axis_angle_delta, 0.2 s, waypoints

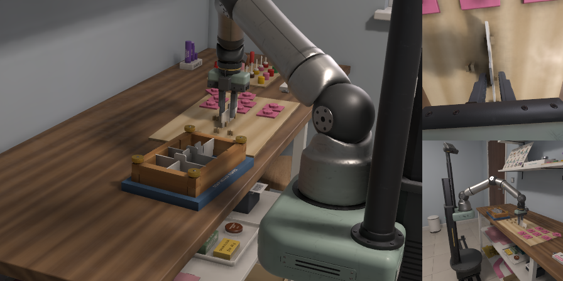R 458 -496 43, 0 0 -100, -100 -3 0, 20. Base. Camera -169 1185 639, 35 -87 -36, -92 -38 4

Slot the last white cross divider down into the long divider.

position: 0.0 0.0 -0.1
base: 0.0 0.0 0.0
